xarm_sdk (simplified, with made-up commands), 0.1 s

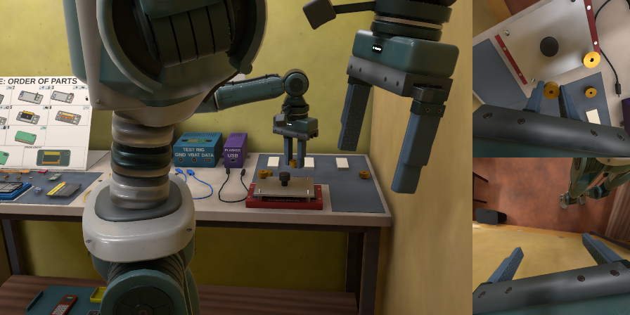R 223 -331 337, -17 2 -98, -1 100 2, 110. L 369 368 77, 0 0 -100, -58 82 0, 27. Base. Camera 1 -751 500, 18 93 -33, 98 -20 -3
right.set_servo_cartesian([223.5, -330.6, 337.3, 178.8, -9.9, -179.0])
right.set_gripper_position(850)
left.set_servo_cartesian([368.8, 368.2, 77.3, -180.0, 0.1, -144.7])
left.set_gripper_position(210)
base.move(0.0, 0.0, 0.0)

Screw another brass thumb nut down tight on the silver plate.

right.set_servo_cartesian([223.6, -330.7, 337.3, 178.8, -9.9, -179.0])
left.set_servo_cartesian([367.8, 325.6, 89.3, -180.0, 0.1, -115.7])
left.set_gripper_position(179)
base.move(0.2, -0.1, 0.0)
